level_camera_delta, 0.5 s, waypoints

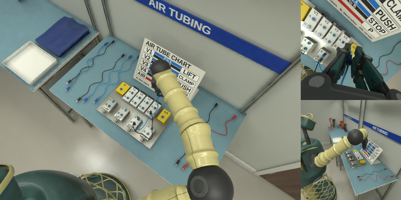R 53 920 493, 6 99 10, 97 -4 -23, 12. Base. Camera 1191, 0 90 43, 100 0 0

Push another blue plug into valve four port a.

R469576518449462507488 B500500500
